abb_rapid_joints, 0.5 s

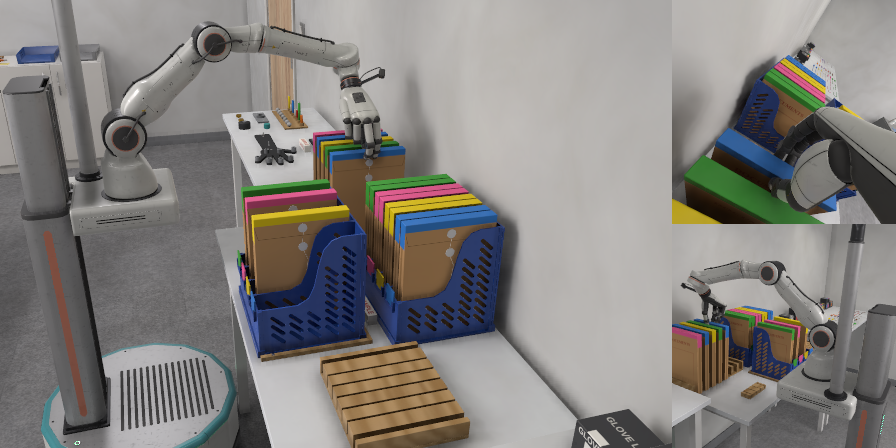R joints -4 42 64 -66 93 78, 765 -89 326, 6 0 -100, -3 -100 0, 25, tips 21 43 176, 34 88 178, 9 89 178, -14 57 86, -30 57 77. Torso joints 593. Base. Camera 111 -1868 958, 27 87 -42, 96 -30 0
MoveAbsJ [-3.8,42.1,63.6,-66.0,93.3,78.4], vmax, fine, tool0;
g_MoveTo 24.6;
Set_thumb [21.2,42.6,176.3];
Set_index [33.8,88.3,177.9];
Set_middle [8.7,88.8,177.7];
Set_ring [-13.6,57.0,85.8];
Set_little [-29.7,56.7,77.3];
Set_torso [593.2];
Set_base [0.0,0.0,0.0];

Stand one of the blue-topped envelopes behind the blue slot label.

MoveAbsJ [-3.8,41.4,61.9,-66.8,95.8,75.9], vmax, fine, tool0;
g_MoveTo 10.0;
Set_thumb [23.3,62.9,170.6];
Set_index [32.7,78.5,175.0];
Set_middle [8.2,80.0,174.1];
Set_ring [-14.1,58.3,81.6];
Set_little [-30.2,58.5,72.7];
Set_base [0.0,-0.1,0.0];
